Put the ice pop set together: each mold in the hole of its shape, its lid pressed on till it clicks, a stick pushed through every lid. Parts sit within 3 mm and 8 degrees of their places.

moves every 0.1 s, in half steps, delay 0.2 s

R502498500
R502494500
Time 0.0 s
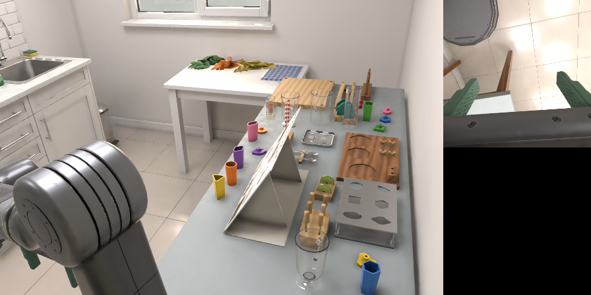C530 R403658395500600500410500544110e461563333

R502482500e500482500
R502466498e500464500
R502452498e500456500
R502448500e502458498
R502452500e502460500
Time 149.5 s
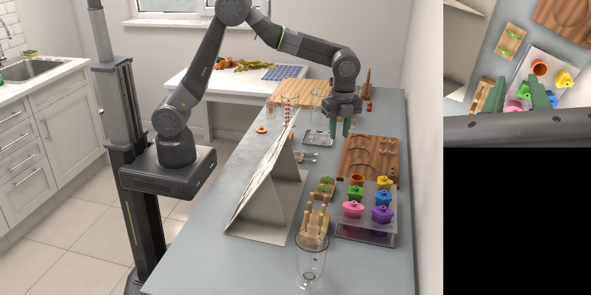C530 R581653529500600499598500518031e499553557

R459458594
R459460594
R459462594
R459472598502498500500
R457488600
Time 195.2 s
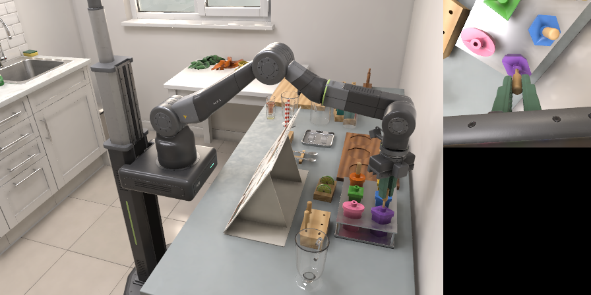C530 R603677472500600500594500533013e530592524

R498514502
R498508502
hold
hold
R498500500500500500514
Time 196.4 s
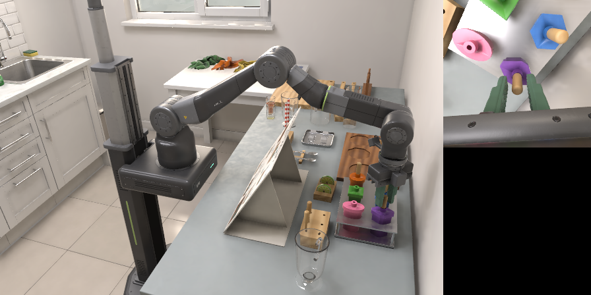C530 R603682472500600500594500533027e531594523

R484450504
R462442508
R434454512
R410482516
R396504517
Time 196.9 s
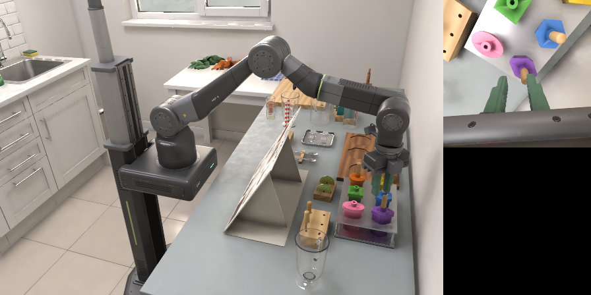C530 R598671473501600500594499533027e527587525

R392512517500500502500
R394514517
R396514517
R404514517
R418516516
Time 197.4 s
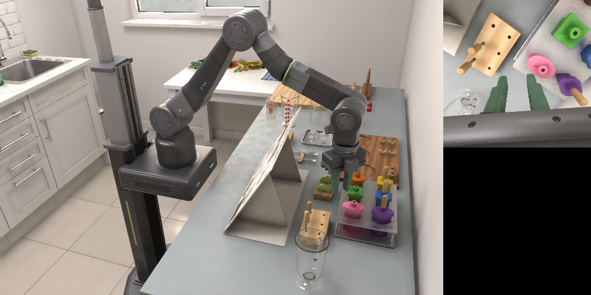C530 R568674477500600500594500533027e508565529

R438520512
R460522508
R478520504
hold
hold
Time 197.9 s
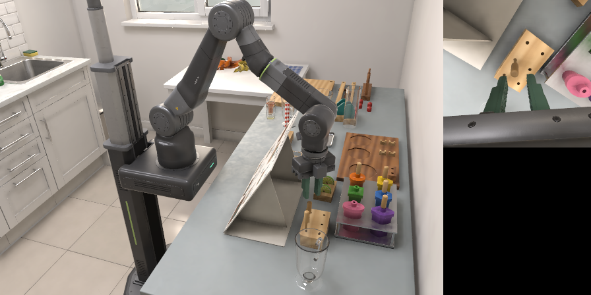C530 R553679480500600500594500533027e502561529

hold
R498514502
R498530500
R498538500
R498538502
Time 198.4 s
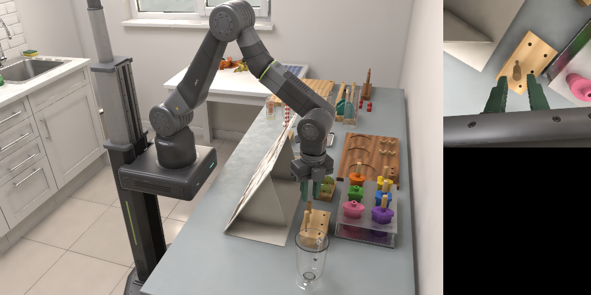C530 R553683480500600500594500533027e503562528

R498530502
R498520502
hold
R498502502
hold
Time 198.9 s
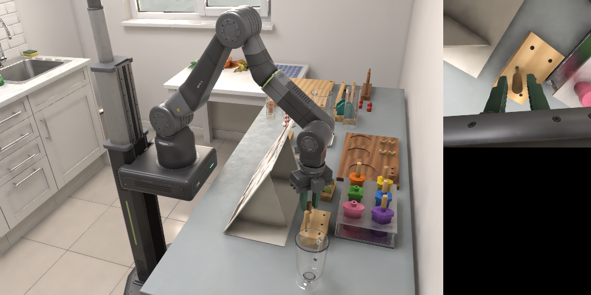C530 R553690480500600500594500533027e506565526

hold
R500498500500500500473
hold
hold
hold
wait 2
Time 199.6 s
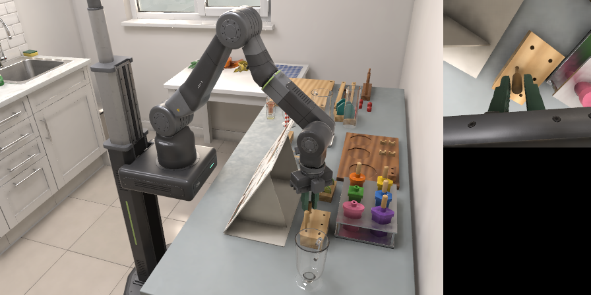C530 R553690480500600500594500533013e507565526

R498486502
R498466502
R498440502
R500416502
R516408510
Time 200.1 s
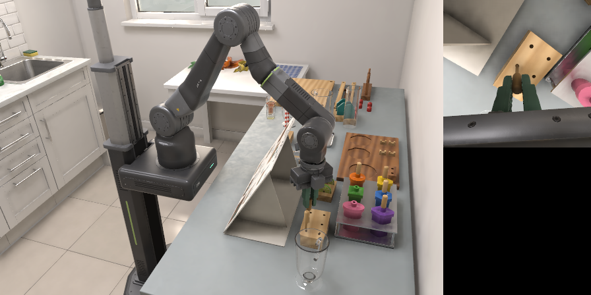C530 R553685480500600500594500533012e505564527

R544416522
R570432532
R586446538
R592456543
R592462545
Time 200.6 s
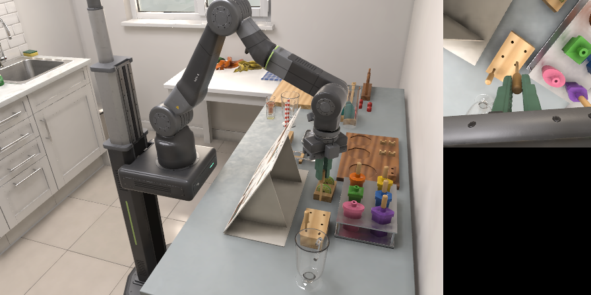C530 R567662486500600500594500533013e502559535

R588472540
R578486536
R560500528
R538512518
R520514510
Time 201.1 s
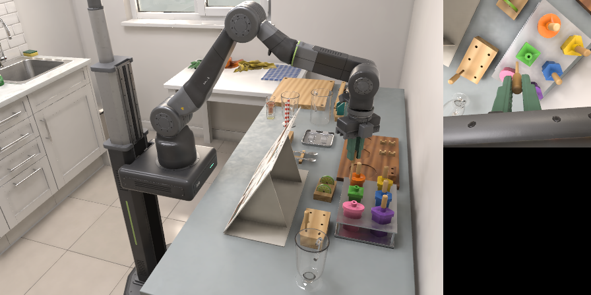C530 R589657496499600500594501533013e513566539

R508506504
hold
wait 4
R496498500
hold
hold
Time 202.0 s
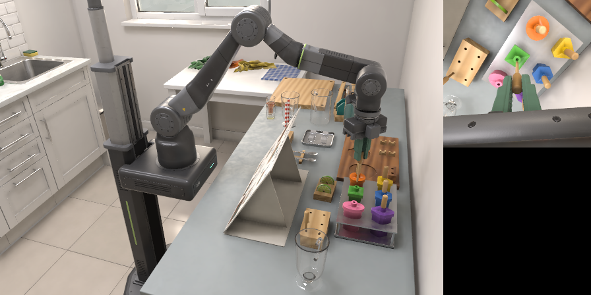C530 R592659497500600500594500533013e516568540

hold
R498510500
R498518500
R500520500
R500520500
R498526502
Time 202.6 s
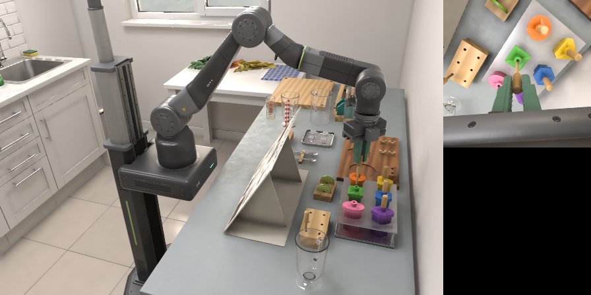C530 R592662497500600500594500533013e517569539

R498530502
R498538502
R498546500
R498548500
R498544500
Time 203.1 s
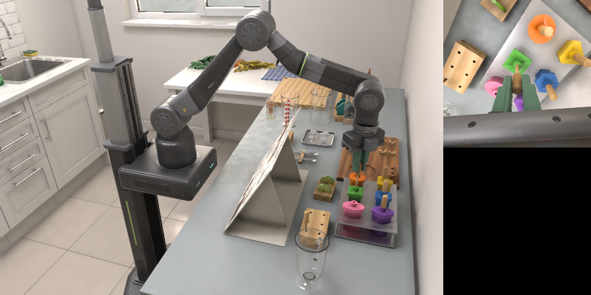C530 R592672497500600500594500533013e520572538

R498534502
R498522502
R498514500
R498508500
hold
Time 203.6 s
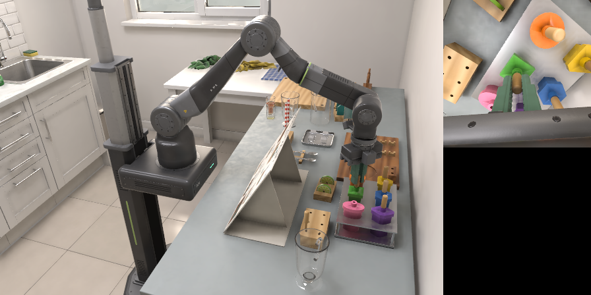C530 R592681497500600500594500533013e522575537

hold
R498500500500500500514
hold
hold
hold
R498486502
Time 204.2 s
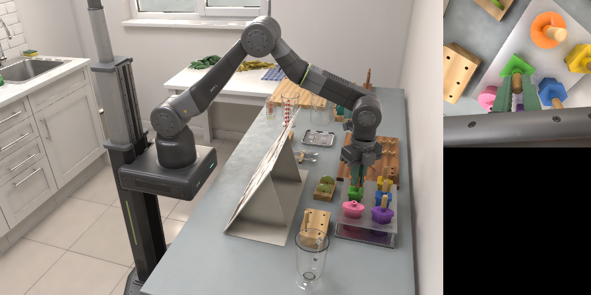C530 R592681497500600500594500533027e523575537

R498466502
R486450494
R466442480
R444456466
R422484454
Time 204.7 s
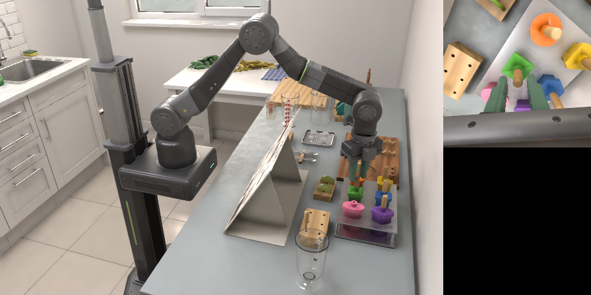C530 R590674496500600500594500533027e518570537

R410506444
R406514441
R408514443
R410514446
R416514450
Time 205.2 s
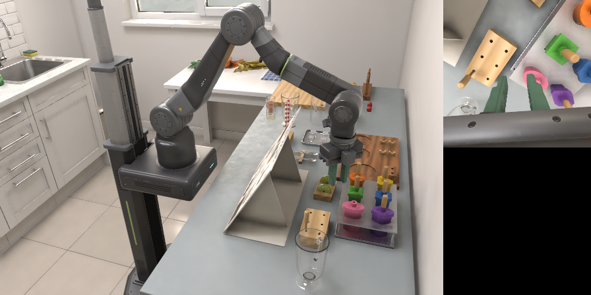C530 R568672482500600500594500533027e506563530

R428516458
R448520470
R466524482
R482518490
R492508498
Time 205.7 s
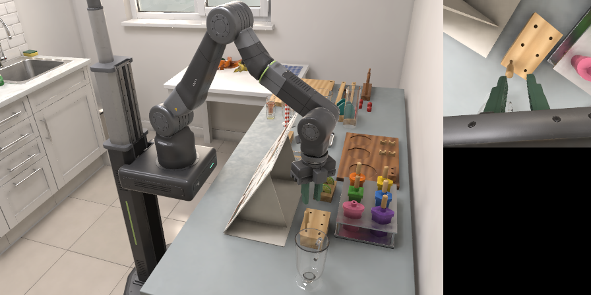C530 R550677470500600501594500533027e500562524

hold
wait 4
R500498502
hold
hold
hold
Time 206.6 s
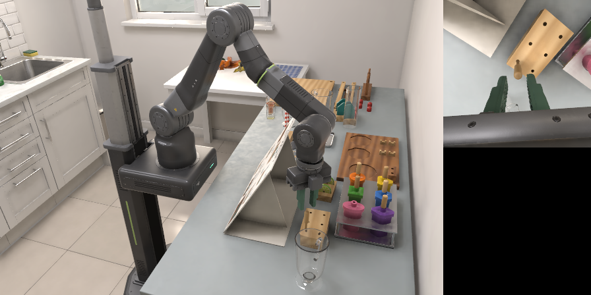C530 R549679469500600500594500533027e501563523

R500512502
R500528502
R500538502
R500538502
R500530502
R498520502
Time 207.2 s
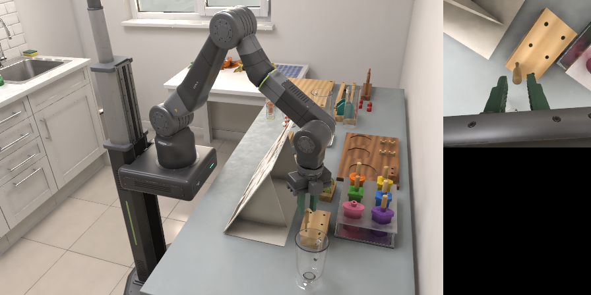C530 R549686469500600500594500533027e504566521

R498508502
R498502502
hold
hold
R498498502500500500473
hold
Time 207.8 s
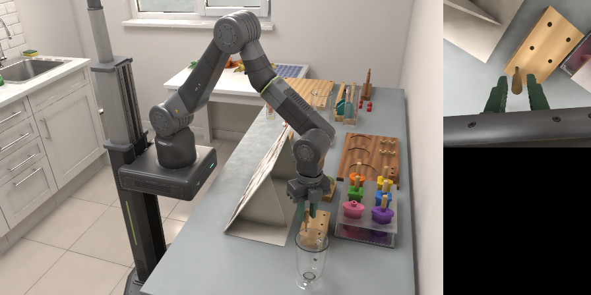C530 R549690469500600500594500533027e505567520

hold
hold
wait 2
R500496502
R500478502
R498456502
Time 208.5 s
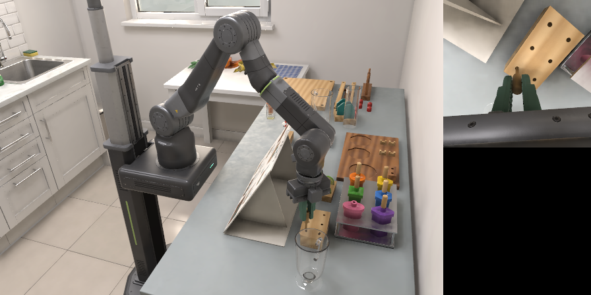C530 R549690469500600500594500533012e505567520

R498434502
R502418502
R522412508
R546418514
R570436520
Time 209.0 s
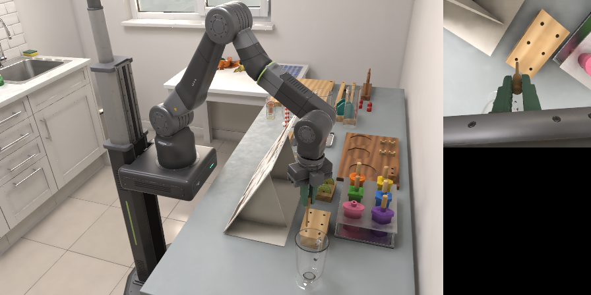C530 R551672470500600500594500533012e499560526

R586452524
R590462526
R588466524
R578474522
R564488520
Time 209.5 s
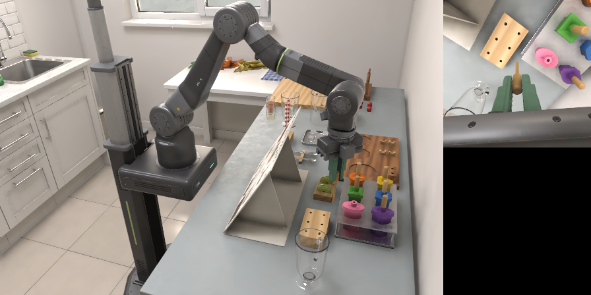C530 R573658476499600500594501533013e507564530

R546502514
R530512508
R514510504
hold
hold
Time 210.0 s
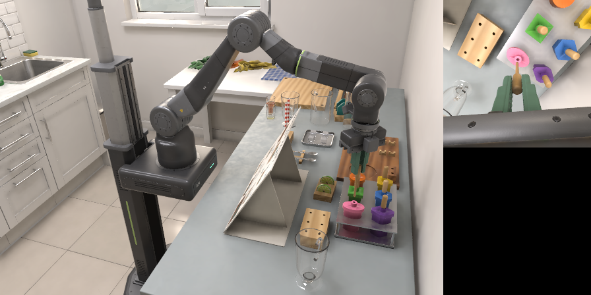C530 R585659479499600500594500533013e514570530

hold
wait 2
R496508502
R496518502
R496522502
R498520502
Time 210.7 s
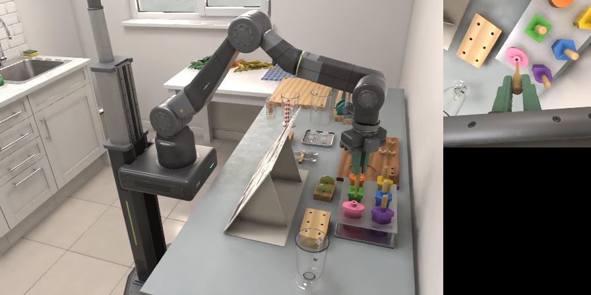C530 R585660479500600500594500533013e514570530

R498524502
R498530500
R498540500
R498546502
R498548502
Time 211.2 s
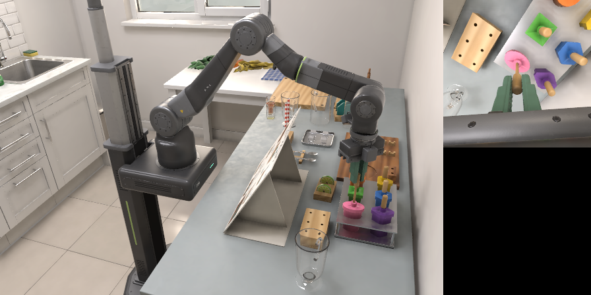C530 R585668479500600500594500533013e517573529

R500544502
R498534502
R498522502
R498512500
R498506500
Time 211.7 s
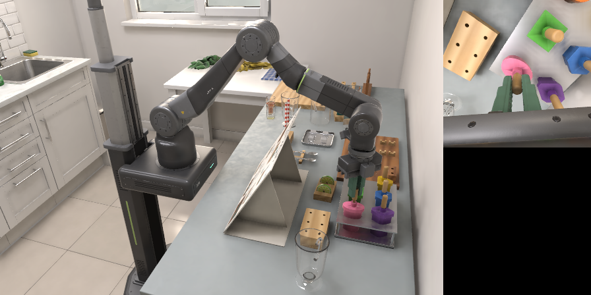C530 R585680479500600500594500533013e520576528

hold
R498500502
hold
hold
R498500502500500500527
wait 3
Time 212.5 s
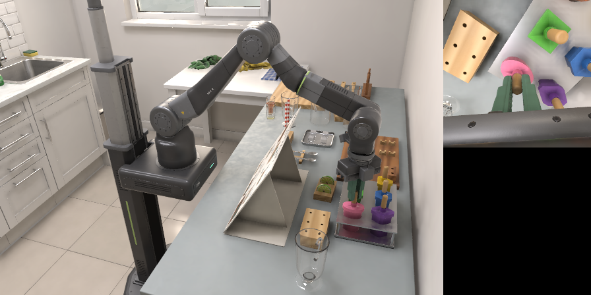C530 R585681479500600500594500533013e520577528

hold
hold
R498486500
R498468500
R498446502
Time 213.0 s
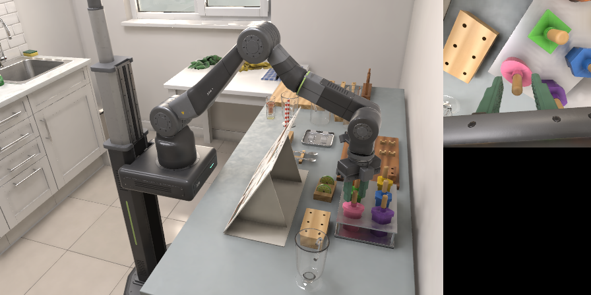C530 R585681479500600500594500533040e520577528

R498426502
R486420510
R468426520
R460438526
R464454522
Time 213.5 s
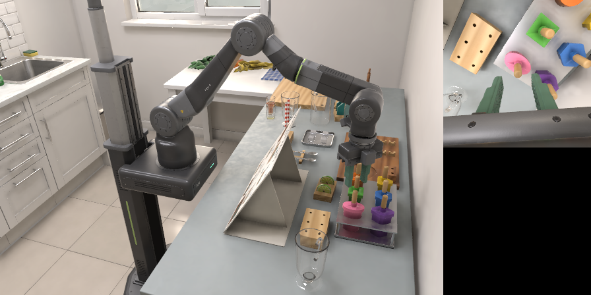C530 R583664480500600500594500533040e512568532

R474474516
R488490508
hold
hold
hold
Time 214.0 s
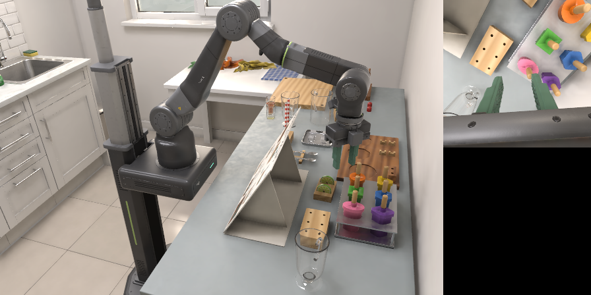C530 R576656484500600500594500533040e507562534

hold
hold
hold
hold
hold
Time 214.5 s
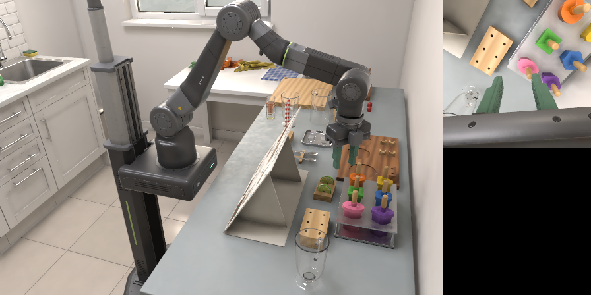C530 R576656484500600500594500533040e507562534

hold
hold
hold
